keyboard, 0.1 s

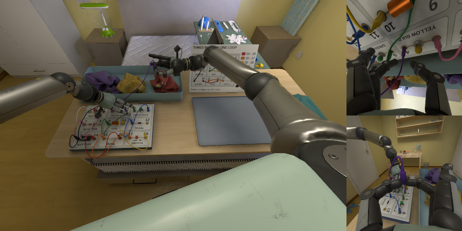R -92 399 562, -97 -1 -25, -25 0 97, 5, tips 0 -13 129, 23 87 142, 0 9 131, -23 82 143. L -298 588 489, 31 87 39, -86 8 50, 26, tips 0 22 145, 23 -70 147, 0 -22 147, -23 -70 146. Base. Head -19 54. Camera 685, 0 81 58, 100 0 0

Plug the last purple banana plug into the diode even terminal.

R> x5 L> a1 r4 s2
